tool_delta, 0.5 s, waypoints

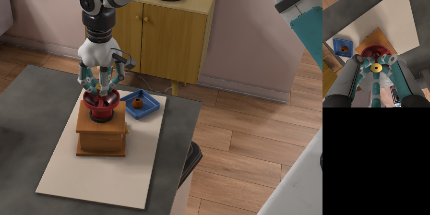R -110 667 859, 0 100 0, -100 0 2, 23, tips 0 -19 146, 18 -6 146, 11 16 146, -11 16 147, -18 -7 146. Camera 868, 5 65 76, 100 -7 0

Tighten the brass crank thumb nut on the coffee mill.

R500500501500500595485t500509496i489505494m493490494r507489494l510503495
